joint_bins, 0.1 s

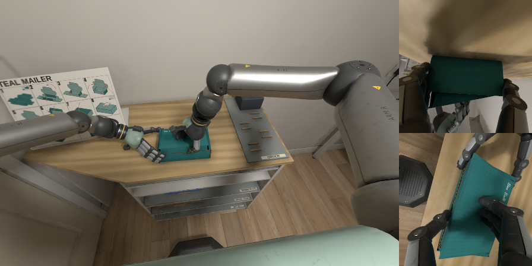R joints 91 30 -94 108 -66 -3 145, 515 -12 92, 12 33 -94, 91 34 24, 53, tips 0 -36 145, 23 33 146, 0 34 147, -23 42 147. L joints 86 48 -113 90 -23 37 -37, 559 100 46, -3 -81 -59, 100 -4 0, 126, tips 0 79 143, 23 -73 146, 0 -76 145, -23 -74 146. Torso joints 725. Base. Head -8 50. Camera 132 -11 607, 63 -9 -77, -14 -99 0

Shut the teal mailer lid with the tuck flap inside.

131 117 124 125 118 125 136 94 128 129 128 128 128 128 128 127 128 128 127 128 128 128 128 128 128 128 128 255 128 128 128 128 128 128 128 128 128 128 128 128 128 128 128 128 128 128
